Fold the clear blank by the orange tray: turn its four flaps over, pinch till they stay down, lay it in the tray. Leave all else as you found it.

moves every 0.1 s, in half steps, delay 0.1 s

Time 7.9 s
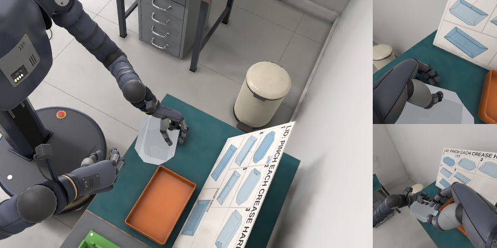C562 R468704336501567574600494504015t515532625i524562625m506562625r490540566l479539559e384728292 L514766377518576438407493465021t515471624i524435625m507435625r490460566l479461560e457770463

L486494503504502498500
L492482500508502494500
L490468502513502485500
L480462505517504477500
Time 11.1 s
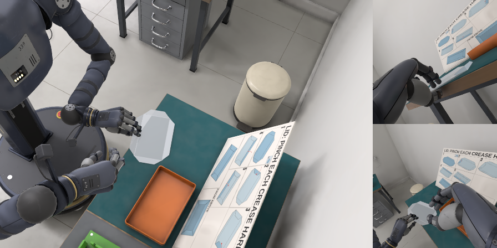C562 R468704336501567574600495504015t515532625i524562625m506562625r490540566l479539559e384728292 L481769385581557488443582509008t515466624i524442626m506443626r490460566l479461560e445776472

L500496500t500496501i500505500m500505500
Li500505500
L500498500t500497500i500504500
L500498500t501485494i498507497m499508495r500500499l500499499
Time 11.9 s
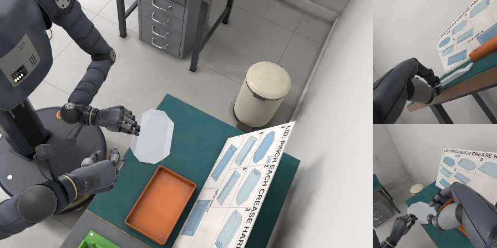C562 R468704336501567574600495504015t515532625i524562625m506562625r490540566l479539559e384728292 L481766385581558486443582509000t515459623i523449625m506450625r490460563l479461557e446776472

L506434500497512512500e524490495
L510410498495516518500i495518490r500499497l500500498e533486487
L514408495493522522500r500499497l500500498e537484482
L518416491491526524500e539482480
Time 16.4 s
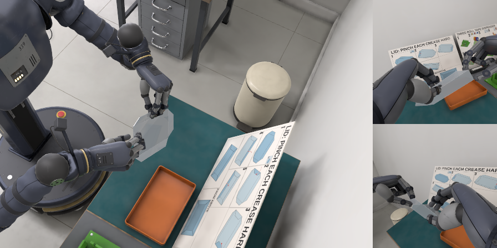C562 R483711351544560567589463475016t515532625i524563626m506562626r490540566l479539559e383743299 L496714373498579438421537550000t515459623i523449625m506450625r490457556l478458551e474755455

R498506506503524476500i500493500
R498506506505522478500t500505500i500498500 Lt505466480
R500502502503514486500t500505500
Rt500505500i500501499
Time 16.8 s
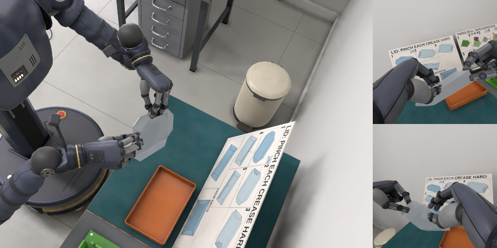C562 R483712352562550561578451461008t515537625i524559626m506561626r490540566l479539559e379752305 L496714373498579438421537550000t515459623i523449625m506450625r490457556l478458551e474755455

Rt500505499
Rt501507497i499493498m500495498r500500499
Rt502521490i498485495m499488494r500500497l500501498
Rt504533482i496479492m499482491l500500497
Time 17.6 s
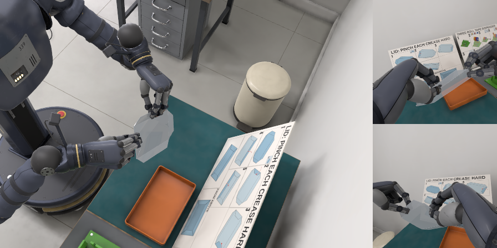C562 R484712352562550561578451461000t516545622i521556625m509555623r490540561l479540555e379752305 L496714373498579438421537550000t515458623i523449625m506450625r490457556l478458551e474755455

Rr500500497l500500498 Lt503471485i496517492m498518489
Lt501487495i499507497m499508496
Rt504532481m496485492r500501498l500501498 Lt500501500i500499500m500499500
Lt500502500i500498500m500498500
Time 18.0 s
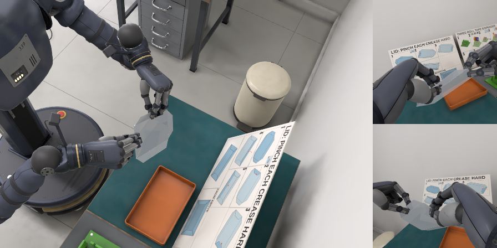C562 R484712352562550561578450461000t516545622i521556625m509555623r490540558l479540553e379752305 L496714373498579438421537550000t516460623i524448625m506449625r490457556l478458551e474755455

Lt500502500i500497500m500497500
Ri498480490m496484491r499501498l500501499 Lt500503500i500497500m500496500
Lt499508500i499493500m500491500r500501504l500501503
hold
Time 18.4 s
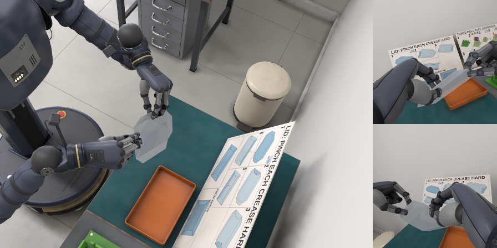C562 R484712352562550560578451461000t516545622i525555625m506556624r490541556l478541551e379752305 L496714373498579438421537550007t516465624i524443625m506443625r490457557l478459552e474755455

Rt504532481i495483492m499484491r500502499 Lt499506501i500495500r500502507l501502506
Lt500502501
Lr500499503l500500503
Ri492487494m496482490 Lr500500502l500500502
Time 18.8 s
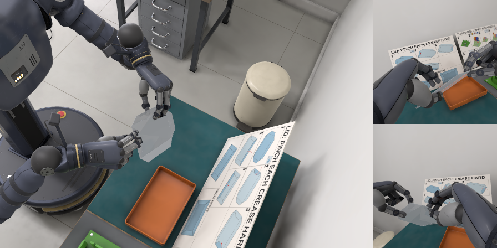C562 R484712352562550560578451461000t516545623i528553624m510556624r490543556l478542551e379752305 L496714373498579438421537550018t515471625i523438625m506438625r490459563l479461557e474755455

hold
Rt504532481i493485493 L498490510t500499500r500501502
Ri495482491m499483490 L497478522500502502500t500498500l501500501
R500500498502500500500 L506484536496508508500
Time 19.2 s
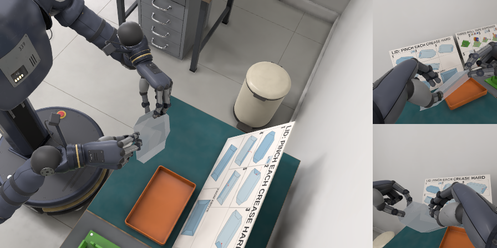C562 R484712352562550561578451461000t515545622i525555625m505556624r490543556l478542551e379752305 L496712374497579438421536550017t515470625i524438625m506438625r490459565l478461559e475754455

R502502496508500502500 L518498545491518516500
R504504492514498501500i491487494 L526506547489522524500
R505504488520496501500 L528508541491522528500
R505506482524496503500t506532481i493484492 L528508535493522530500
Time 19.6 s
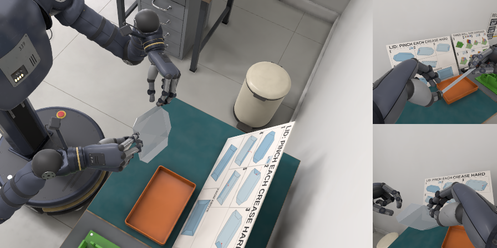C562 R484712351561544566579455457000t514545622i523555625m506556624r490543556l478542551e377753306 L500712385475572435424527559015t515468625i524438625m506438625r490459566l479461559e475755462

R505508482524496503500i496480490 L525506533495520530500
R505510484524494503500 L523504533495520530500
R505510486526494503500 L523502531495518530500
R505510486526496503500 L521502527493518530500
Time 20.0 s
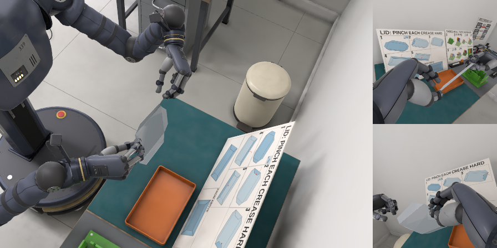C562 R485714347557531576582466453000t515545622i524555625m506556624r490543556l478542551e375755306 L504712392449560438429512570015t515468625i524438625m506438625r490459566l479461559e476754464

R505510488526496503500 L519504523491518532500
R505512488526496503500 L515506517489518530500
R505514488524496503500 L513508511489518528500
R506512490526494503500 L510510506487518529500e500500508
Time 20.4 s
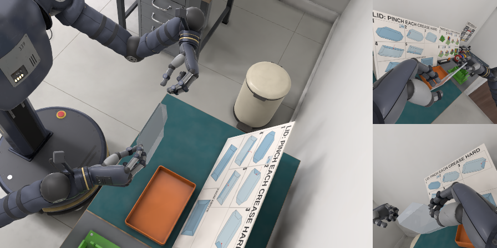C562 R486716345554519582583477450000t514545622i524555625m506556624r490543556l478542551e373757308 L507712396431544442437503578015t515468625i524438625m506438625r490459566l479461559e477753463

R506514490526494503500 L508512502485516531500e496504508
R506514492526496503500 L506518502485514531500
R506514494526496505500 L504520498485512529500
R506514494522496503500t507531482 L500520494487510523500
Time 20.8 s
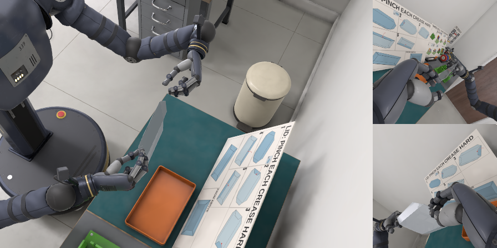C562 R488718343550501586586491450000t514545622i524555625m506556624r490543556l478542551e372760311 L508715397416517449448499585015t515468625i524438625m506438625r490459566l479461559e475755462

R504510496518496501500 L498518490491508514500
R502504498510498502500 L498512492
L498504498498500502500
hold
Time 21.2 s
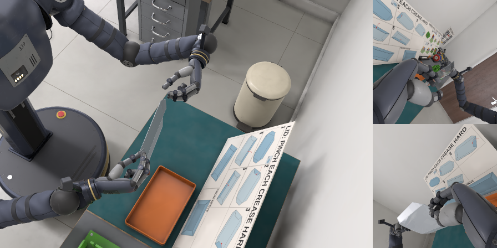C562 R488719342549494587587496451000t515545622i524555625m506556624r490543556l478542551e372761312 L507718395413509451451499587015t515468625i524438625m506438625r490459566l479461559e473757460

L500498500
hold
hold
L492504498498496498500
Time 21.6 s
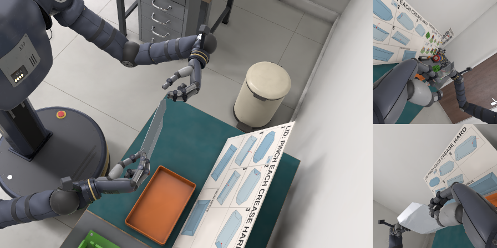C562 R488719342549494587587496451000t515545622i524555625m506556624r490543556l478542551e372761312 L507717395413508451451499587015t515468625i524438625m506438625r490459566l479461559e473757460

L486506495496492496500
L482506493494492496500
L482506495494492496500
L488506491
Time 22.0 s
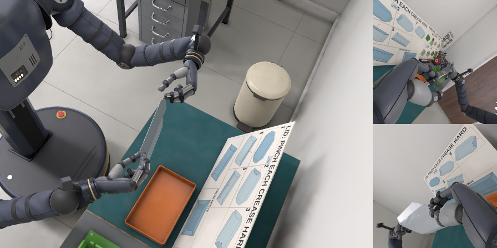C562 R488719342549494587587496451000t515545622i524555625m506556624r490543556l478542551e372761312 L504719394417509445446504584015t515468625i524438625m506438625r490459566l479461559e468762460

L495502486500500498500
L503500486500504498500
Rt507530482i495479489m499482489 L511498487500508500500e518482499
L515498485502512500500m500499500e528474503
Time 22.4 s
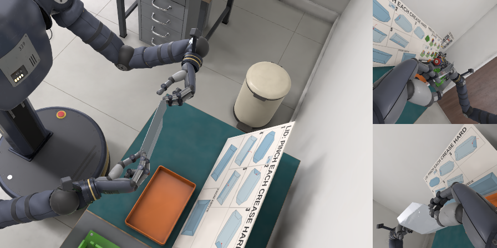C562 R488719342549494587587495451000t515545622i524555625m506556624r490543556l478542551e372761312 L504719391416509447447505585015t515468625i524438625m506439625r490459566l479461559e468762459

L515498483502516500500e532468497
L511500482502518500500
L509500482502516500500m501497501
L503498482
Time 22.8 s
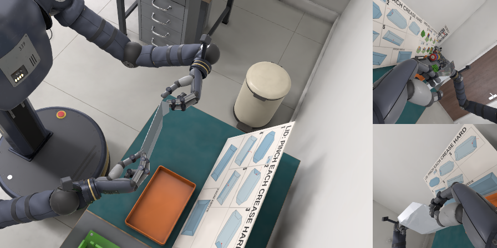C562 R488719342549494587587496451000t515545622i523555625m507556624r490543556l478542551e372761312 L507719388409510459459503591015t515468625i524438625m506439625r490459566l479461559e476753457

L497498484500498500500
L491502488498482500500
L488502493496468500500
L486500497496464500500
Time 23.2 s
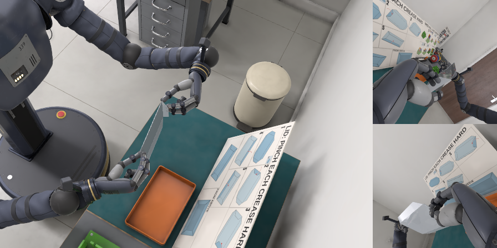C562 R488719342549494587587496451000t515545622i523555625m507556624r490543556l478542551e372761312 L506719384415509448448504585015t515468625i523439625m507437625r490459566l479461559e472758457

L486500499496464500500m499501500
L486502499496464500500
L486502499496464500500e453538530
L490500500496466500500i500499501e462530540
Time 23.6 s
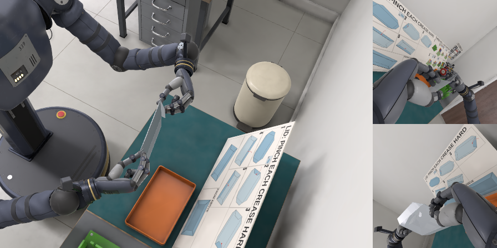C562 R488719342549494587587496451000t515545622i523555625m507556624r490543556l478542551e372761312 L504719383433507426427507568015t515468625i523438625m506438625r490459566l479461559e461768463

L492500500496466500500e461526530
Rt507530483 L494502498496466500500e454528512
L494502498496466500500t500495500i500505500m500504500
L494500498498466500500t500494500i500507500m500505500e458522512
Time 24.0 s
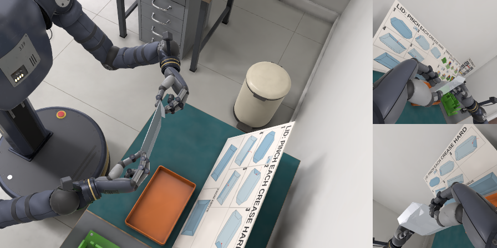C562 R488719342549494587587496451000t515545622i523555625m507556624r490543556l478542551e372761312 L503719382454505411412508546014t515467625i524439626m506439625r490459566l479461559e452774467

L492500498498468498500t500494500i500507500m500505500e467516519
L496500498498480498500t500500499i500508499m500500499e479510513
L498500498498494500500t501485495i498509497m500506497r500500499l500500499
Lt503471486i497514493m499513493r500500497l500500497
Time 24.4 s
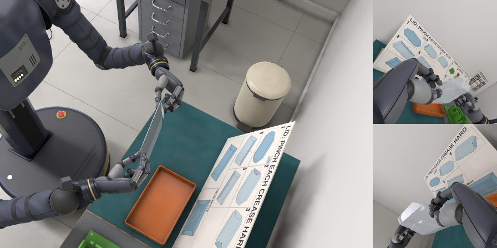C562 R488719342549494587587495451000t515545622i523555625m507556624r490543556l478542551e372761312 L503719382469504405406510531005t515464625i524445626m506443625r490459566l479461559e447776469

Lt506461478i496518490m499518490
Lt505467481i496519490m499514492r500500497l501500497
Li496520490m500515492r500500497
Ll501499498
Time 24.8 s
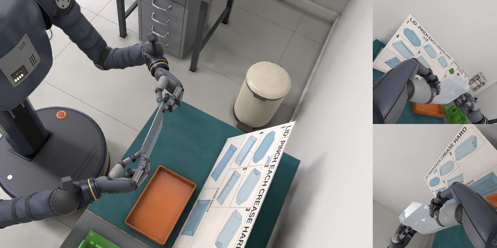C562 R488719343549494587587496451000t515545623i523555625m507555624r490543556l478542551e372761312 L503719382469504405406509532000t515457622i523446625m507447623r490460562l479461556e447776469

Lr500500497l500500498
Rt505523488i498484492m498487492
Rt502508497i499495498m499495498 Li494518490r499499497l500500498
Rt500499500i499501500m501501500
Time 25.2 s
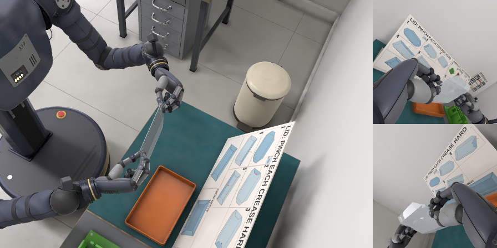C562 R488719342549494587587495451000t515544623i525554625m505555624r490543556l478542551e372761312 L503719382469504405406509532000t515458623i525447625m504447623r491460559l479461554e447776469

Rt500499500i498502500m502502500
Rt500498500i500503500m501503500 Li496519490m501515491r500499498l500499499
Rt500497500i500504500m501504500
Rt500492500i500505500m500505500r500498504l500499501
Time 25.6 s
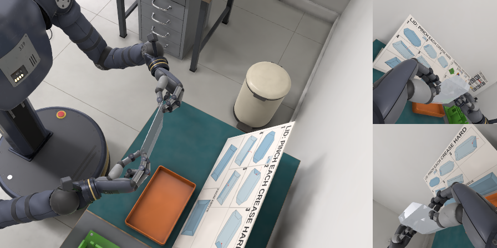C562 R488719342549494587587496451003t515541623i523559625m507559624r490543556l478542551e372761312 L503719382469504405406509532000t515457622i522446625m504447623r490458556l478459552e447776469

Rt500492501i500503500m500502501l501498505 Lr500499499l500499499
Rr500498507l500499504
Rt500497501m500500501r500500504l500499503
Rr500500504l500500502
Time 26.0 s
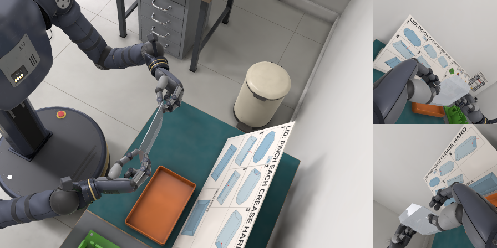C562 R488719342549494587587496451014t515533624i523562625m507562625r490541562l478540556e372761312 L503719382469504405406509532000t515457622i521446625m504447623r490457556l478458551e447776469

Rr500500502
R498500498t501499500r500500502l501500502
R493500486r500500502
R487500475l500500502 Lt505469482m500516490
R483490469490496506500r500499501 L500496500504500498500
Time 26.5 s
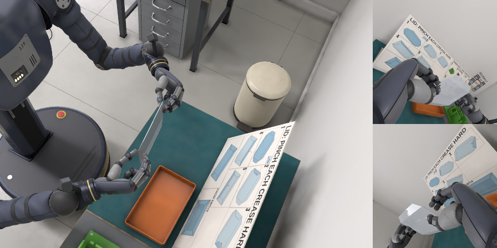C562 R487719340549494587587495451015t515532624i523562625m507562625r490541565l479540558e371761312 L503719382469504405406509532000t515457622i521446625m505447623r490457556l478458551e447776469

R483478473479490513500 L500492500506500496500
R483472479475486515500l501499501 L500486500512500493500
R485476487475484515500 L500480498518500489500
R486478491475484513500 L498472496523500485500
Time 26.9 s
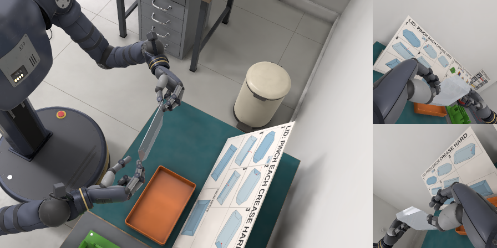C562 R484716335543509590590497457015t515531624i523562625m507562625r490540566l478539559e371753304 L503718382469510406406511532000t515457622i521446625m507447623r490457556l478458551e450774470

R486480495474482511500 L496468494527500483500
R490482502477482513500 L496468492527500481500
R494482510479482513500 L498470490527498481500t504469483
R499482522481482513500 L496470490529498481500
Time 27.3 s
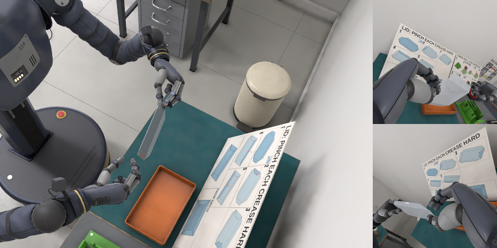C562 R480713334529530591595499470015t515531624i523562625m507562625r490540566l479539560e375743298 L502712381472532410408516535000t515457622i521446625m507447623r490457556l478458551e463767470

R505480532483484513500 L494470490529500483500
R510474542484484511500 L493472488527500483500
R512470546486484511500 L493474486527500481500
R512464544489484513500 L491474484527500481500
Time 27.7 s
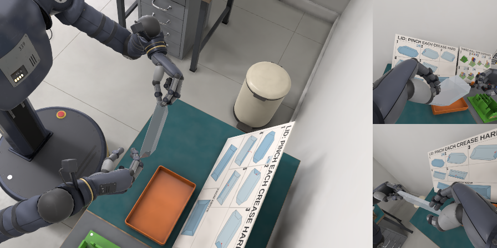C562 R481708342512545588599505484015t515531624i523562625m507562625r490540566l479539560e388733296 L501706378480557420410522539000t515457622i521446625m507447623r490457556l478458551e478752467

R512460540491484512500 L491476484527500483500
R510462536491482512500 L489478484527500483500
R507466532493482512500 L489480484527498483500t503469483i498519491m498517489
R507474524494486510500 L491484486519498487500
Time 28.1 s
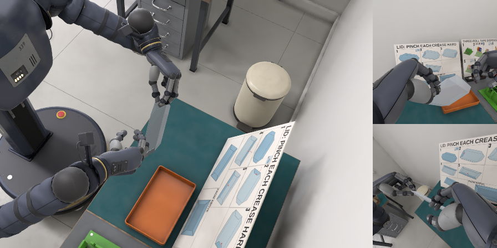C562 R482701350498552586599513495015t515531624i523562625m507562625r490540566l479539560e399725297 L500702375488573432413525543000t515457622i521446625m507447623r490457556l478458551e485742463

R505484516496490508500 L496490490512500491500
R502494508498494504500 L498496496506502496500
L498498500502500498500
hold
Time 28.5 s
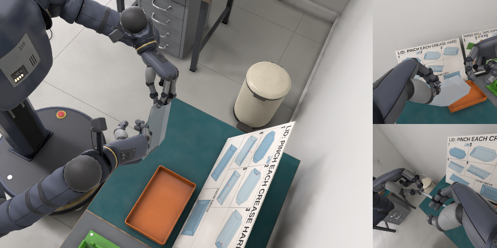C562 R483697353487554583598519502015t515531624i523562625m507562625r490540566l479539560e405720300 L499700374494580441415527545000t515457622i522446625m506447623r490457556l478458551e488735459

hold
R504504504500504496500
R508508508498506492500
R508510510496508490500
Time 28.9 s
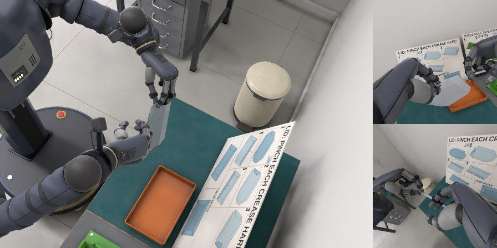C562 R484698354490554583598517501015t515531624i523562625m507562625r490540566l479539560e405721300 L499700374494580441415527545000t515457622i522446625m506447623r490457556l478458551e488735459

R506510510496508490500
R507510512
R508508510
R516504503502492504500 Lt503470484i497518491m499517488
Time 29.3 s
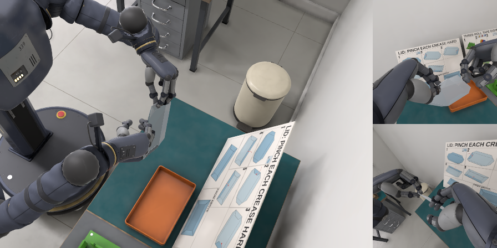C562 R486700356496557582599512496015t515531624i523562625m507562625r490540566l479539560e404723300 L499700374494580441415527545000t515457622i522446625m506447623r490457556l478458551e488735459

R520500497502484510500
R522500495503478516500
R524500497503476516500m499503501 Lt503469483i494515493
R522502501503482512500
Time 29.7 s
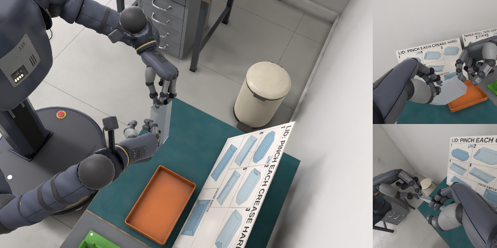C562 R489700355483555582598519507014t515531624i523561625m507560625r490540566l479539560e411719303 L499701374494580441415527545000t515458623i526447625m505448622r490457556l478458551e488735460

R518504505502492506500i501501501 Li496517492m500516490
R510506508500504498500 Li499522489
R504506510498514490500m501502501 Li501523488m500514491
R501508512495522484500i500501500
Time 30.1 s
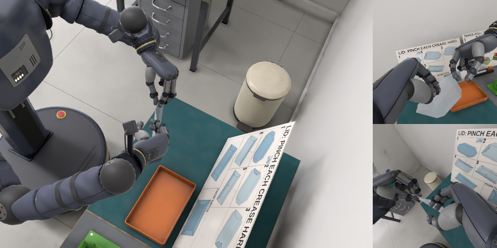C562 R493701356477553582597523512015t515531624i524561626m506562625r490540566l479539560e415718306 L499700374494580441415527545000t515458623i520445625m505450621r490457556l478458551e488735460

R499510512495528480500e459528476 Lt501469483i497519490
R497510512497530478500m500502501e455526474 Li496517492
R495510514497530480500i500504501e459526480
R495510516495530480500i500505501m500501500
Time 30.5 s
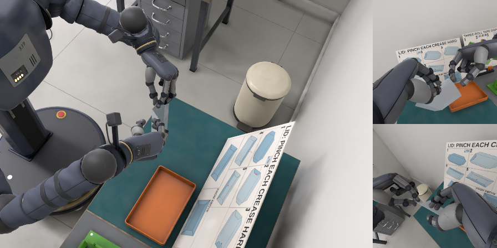C562 R494703358503557582599508491015t515531624i523559624m506564626r490540566l479539560e406724301 L499701374494581441415527545000t515458623i522446625m506449622r490457556l478458551e488735460

R495510518495530480500i501506502m500499499 L500498498i497519490
R495510518497530480500i501506502m500498499
R493510514497528480500t500504500i501499501m500495500
R494504508495528480500t500505500i500499500m500499500 Lt501469483i496516492
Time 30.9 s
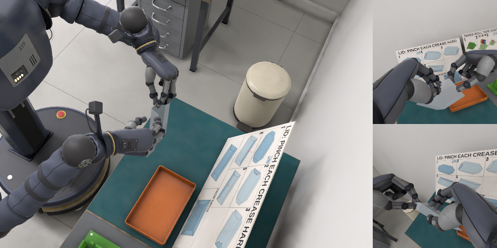C562 R494705361530557576595492468017t515532624i524564626m506563625r490540566l479539560e399729299 L499700374494580441415527545000t515458623i523447625m506448622r490457556l478458551e488735459

R496500504495528480500i500499499m500501500
R498496498497516488500t500504500 Li495514493m499517489
R500496494500506496500t499500500i500498500m500499500 Li493510495
Rt500507498i499494499m500495499r500501499l500501499
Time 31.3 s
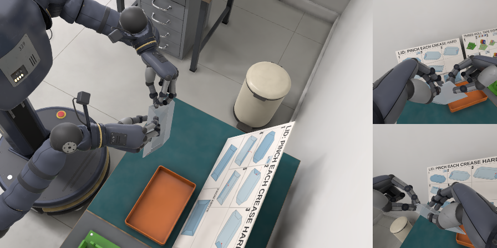C562 R494705361548555569587481455012t515536625i524563625m506563625r490540566l479539560e397732299 L499700374494580441415527545000t514458623i526448624m506447623r490457556l478458551e488735459

Rt501509497i499493498m500494498r500501498l500501498 Lt503469483i495514493
Rt501510496i499494498m500493497r500500497 Li496516492
Rt501511497i499495499m499492497r500500497l500500498
Rt501511496i499494498l500500498
